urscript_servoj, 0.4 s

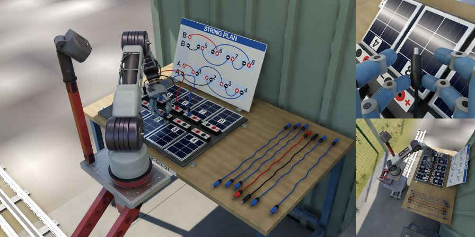R joints -41 58 81 -17 82 -71, 646 274 122, -29 -63 -72, -58 72 -39, 43, tips 18 -29 147, 18 30 147, -18 15 145, -18 -14 145. Torso joints 513. Camera -415 -1007 1267, 55 60 -58, 71 -70 -6
servoj([-0.7164, 1.0144, 1.4185, -0.2910, 1.4301, -1.2407])
rq_move(167)
set_thumb([0.018, -0.029, 0.147])
set_index([0.018, 0.030, 0.147])
set_middle([-0.018, 0.015, 0.145])
set_ring([-0.018, -0.014, 0.145])
set_torso([0.513])

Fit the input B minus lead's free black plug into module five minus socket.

servoj([-0.8237, 0.9300, 1.4215, -0.4479, 1.2813, -0.7756])
rq_move(168)
set_middle([-0.018, -0.004, 0.136])
set_ring([-0.018, 0.005, 0.136])
